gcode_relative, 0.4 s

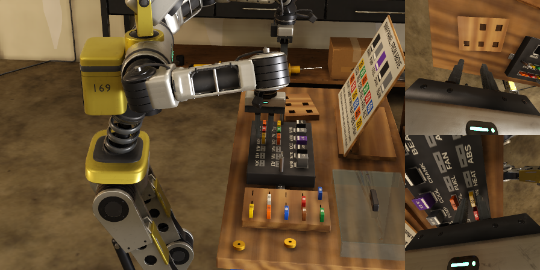R 367 9 64, 0 0 -100, -99 13 0, 22. L 460 327 168, 0 0 -100, -13 -99 0, 39. Base. Camera 160 -1653 913, 2 89 -46, 100 -2 0

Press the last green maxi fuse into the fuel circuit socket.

T1 G91 G1 X10.3 Y-37.6 Z53.0 A0.0 B0.0 C0.0 S26.7
